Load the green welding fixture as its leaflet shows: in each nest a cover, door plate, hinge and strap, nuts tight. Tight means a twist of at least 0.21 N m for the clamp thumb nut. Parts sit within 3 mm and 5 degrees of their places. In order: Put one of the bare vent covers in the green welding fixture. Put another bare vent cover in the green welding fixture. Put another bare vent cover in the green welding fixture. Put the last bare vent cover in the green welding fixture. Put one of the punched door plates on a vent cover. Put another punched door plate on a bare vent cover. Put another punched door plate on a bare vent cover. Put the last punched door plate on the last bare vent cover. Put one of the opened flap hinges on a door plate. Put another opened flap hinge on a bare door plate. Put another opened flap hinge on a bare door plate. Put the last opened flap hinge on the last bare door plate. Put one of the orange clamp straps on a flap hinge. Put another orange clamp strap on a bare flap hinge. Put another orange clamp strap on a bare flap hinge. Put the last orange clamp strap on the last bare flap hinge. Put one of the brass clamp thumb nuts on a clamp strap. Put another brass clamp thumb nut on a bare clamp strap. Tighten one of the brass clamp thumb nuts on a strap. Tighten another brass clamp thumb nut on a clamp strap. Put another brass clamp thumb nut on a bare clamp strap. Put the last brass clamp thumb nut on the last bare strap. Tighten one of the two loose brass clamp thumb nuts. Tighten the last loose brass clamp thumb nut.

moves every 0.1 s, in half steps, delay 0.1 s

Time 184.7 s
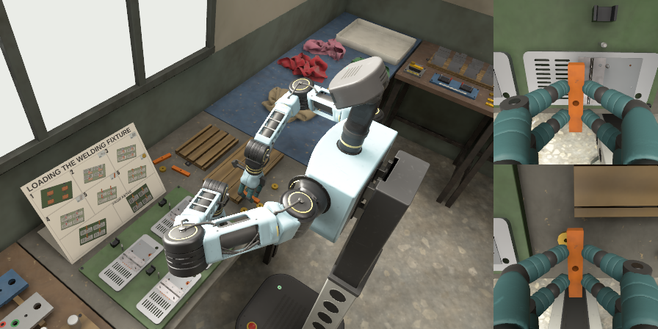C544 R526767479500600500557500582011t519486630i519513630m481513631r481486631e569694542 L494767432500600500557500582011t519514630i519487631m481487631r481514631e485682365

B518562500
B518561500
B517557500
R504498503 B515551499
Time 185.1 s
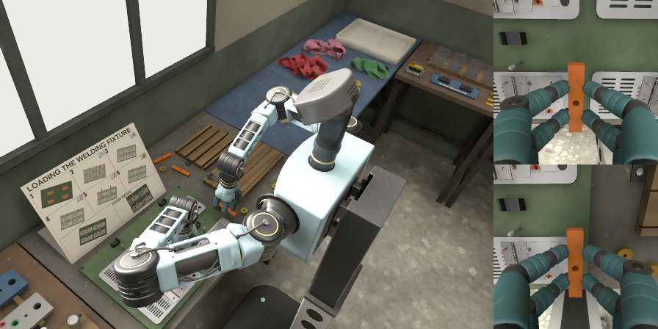C544 R503767459501600500557500582011t519486630i519513630m481513631r481486631e544694522 L471767413500600500557500582011t519514630i519487631m481487631r481514631e460682344

B513543500
B510534500
B507523500
B503512500
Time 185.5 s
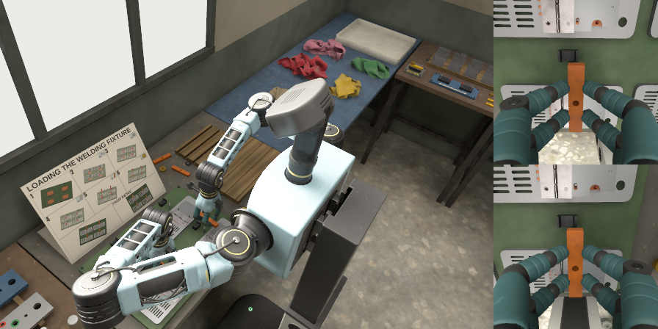C544 R491767450501600500557500582011t519486630i519513630m481513631r481486631e532694512 L458767403500600500557500582011t519514630i519487631m481487631r481514631e447682334

hold
hold
hold
hold
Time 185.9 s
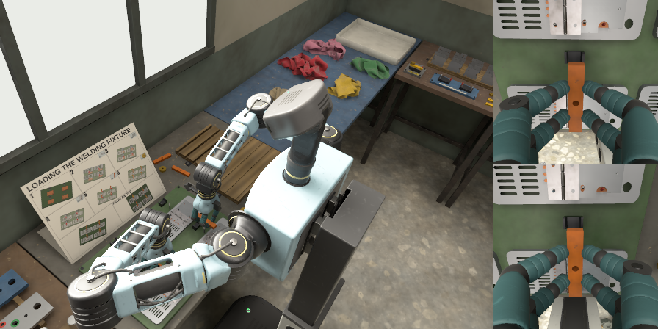C544 R491767450500600500557500582011t519486630i519513630m481513631r481486631e532694512 L459767403500600500557500582011t519514630i519487631m481487631r481514631e447682334

hold
hold
hold
hold
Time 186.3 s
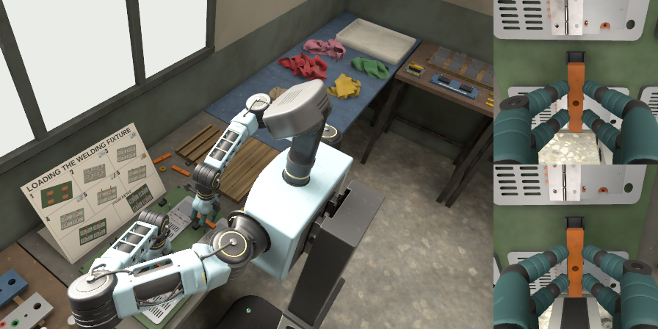C544 R490767449500600500557500582011t519486630i519513630m481513631r481486631e531694511 L458767402500600500557500582011t519514630i519487631m481487631r481514631e447682333

R502518500 L504516503
R500534498 L502534502
R500536498 L500534500
L500522500500498502500
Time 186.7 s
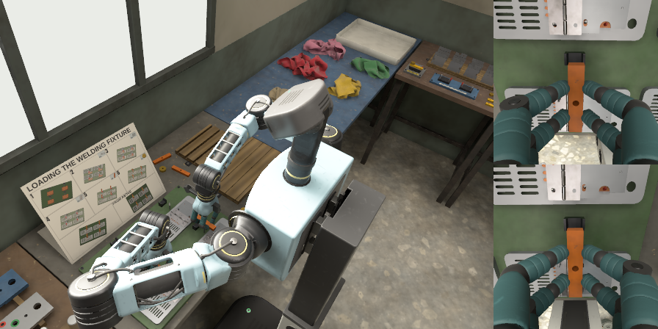C544 R490771449501600500557500582011t519486630i519513630m481513631r481486631e531696511 L458771403500600500557500582011t519514630i519487631m481487631r481514631e446683335

hold
hold
hold
hold
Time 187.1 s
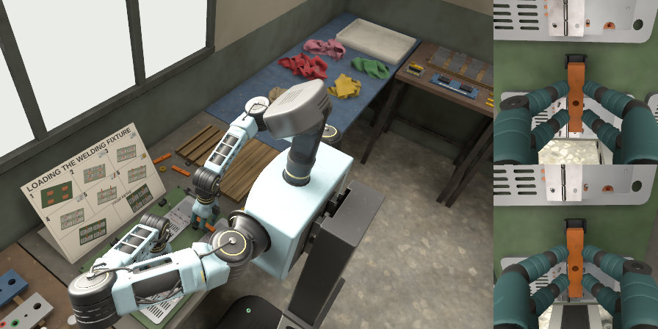C544 R490772449500600500557500582011t519486630i519513630m481513631r481486631e531696510 L458772403499600500556501583011t519514630i519487631m481487631r481514631e446683335

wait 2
R502502502 L502504500500502500500
R502508502 L502508500
R500514502 L502516500
R502518500 L502518500
R502522500 L502522500
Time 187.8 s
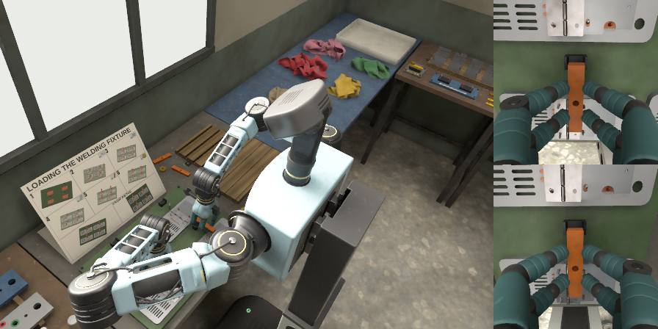C544 R490774449500600500557500582011t519486630i519513630m481513631r481486631e531697510 L458774403500600500557501582011t519514630i519487631m481487631r481514631e446684336

R502522500 L502522500500500500500
R502524500 L502522498e499516506
R502522500 L502522498e502522502
hold
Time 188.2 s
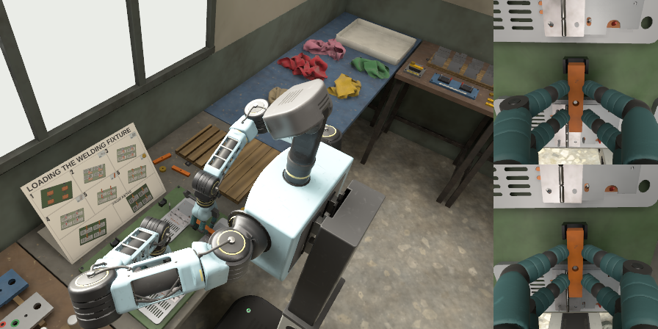C544 R490778449501600500557500582011t519486630i519513630m481513631r481486631e531699509 L458778403500600499557501582011t519514630i519487631m481487631r481514631e445686337

R504508501 L502508500
hold
L504500501
hold
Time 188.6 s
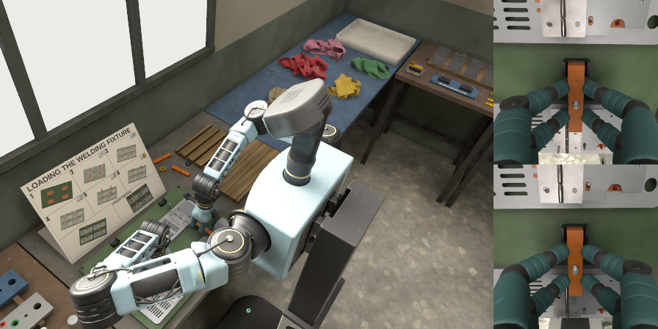C544 R490779449500600500557500582011t519486630i519513630m481513631r481486631e531699509 L458779403500600500557501582011t519514630i519487631m481487631r481514631e446688337

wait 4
Ri500486494
hold
hold
R502500500t500505498i500493497m500492497r500508497 Lt500496499i500508497m500508497r500492497
Rt500499500i500499500m500501500r500499500 Lt500499500i500499500m500499500r500499500
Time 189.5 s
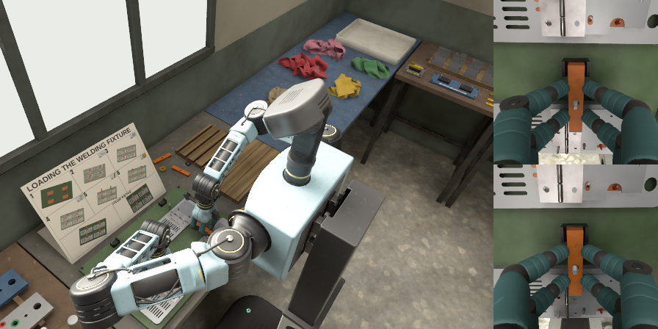C544 R490779449500600500557500582011t519486630i519513630m481513631r481486631e531699509 L458779403500600500557500582011t519514630i519487631m481487631r481514631e446688337

Rt500498500i500502500m500502500r500498500 Lt500502500i500498500m500498500r500502500
Rt500498500i500502500m500502500r500498500 Lt500502500i500498500m500498500r500502500
hold
Rt500499500
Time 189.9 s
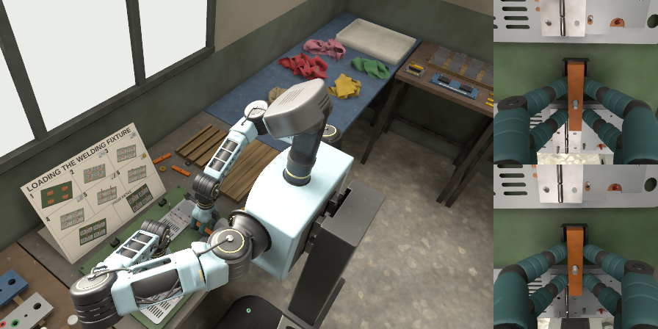C544 R490779449500600500557500582015t519484631i519515631m481515631r481484631e531699509 L458779403500600500557501582015t519516631i519484631m481484631r481516631e446688337

hold
Ri500501500m500502500r500499500
Rt500499500i500502500
Rm500502500
Rr500499500
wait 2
R502482500 L504476501t500502500i500497500m500497500r500503500
R504462501 L503450505t500503500i500496500m500496500r500504500
R507434505 L507420521t500503500
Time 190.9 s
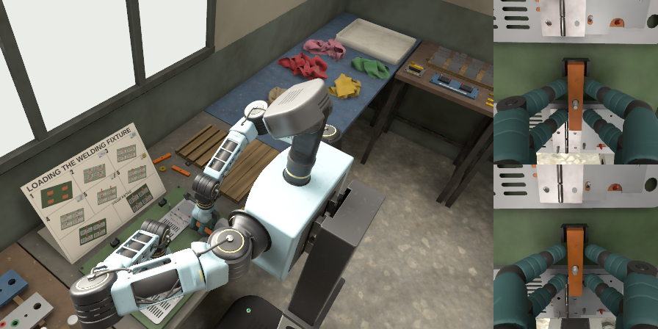C544 R490779449500600500557500582019t519482631i519518631m481518631r481482631e531699509 L458779403500600500557500582017t519517631i519483631m481483631r481517631e446688337

R513418516 L508404546500498500500t500502500
R530418540 L514414584498496500500
R550430565 L519434619498494500500t500501500r500501500e460476617
R564450588 L522460644500494500500e461486648
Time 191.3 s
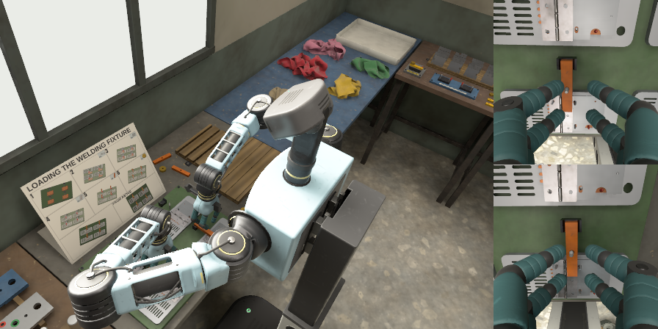C544 R491768451500600500557500582019t519482631i519518631m481518631r481482631e533694513 L459766408500600500556500583023t519520631i519480631m481480631r481520631e445684338

R574468600 L527480655500494500500e473494662
R580480605 L528494659502492500500e489502664
R582488605 L528502659502492500500e503510663
R582494603 L528510659502492500500e516520655
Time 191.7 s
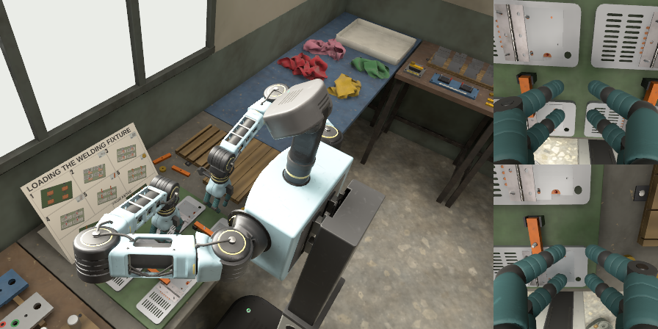C544 R501762465499600500557501582019t519482631i519518631m481518631r481482631e548689523 L462762430500600499553501585024t519520631i519480631m481480631r481520631e440682362

R582500605 L528514659504492501500
R582504605 L526520659504492501500
R580506603 L524522656504492501500
R572508591 L523522642
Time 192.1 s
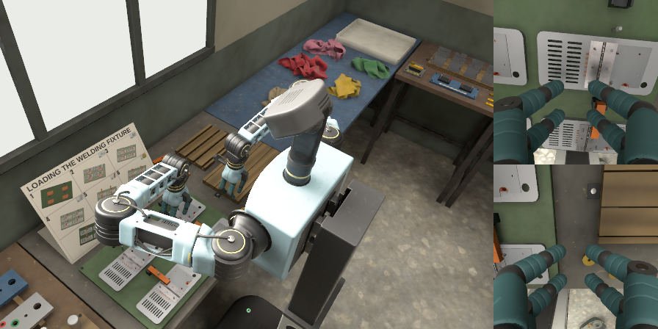C544 R513761481499600499557501582019t519482631i519518631m481518631r481482631e570687529 L466764454500600498550501587024t519520631i519480631m481480631r481521631e444685386

R560506575 L520520619504496501500
R540504549 L515514580
R522502524 L507508544
hold
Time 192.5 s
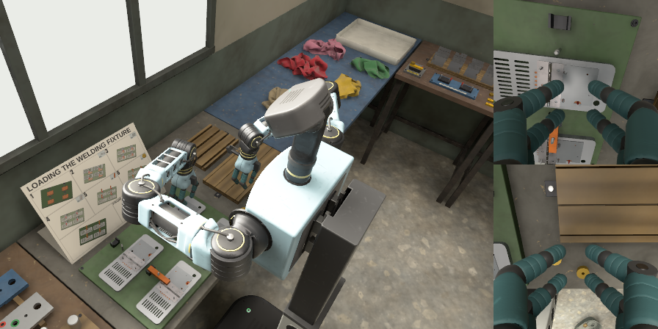C544 R524762494500600499557501582019t519482631i519518631m481518631r481482631e590686528 L470767475500600498547501588024t519520631i519480631m481480631r481521631e454691404

hold
hold
hold
hold
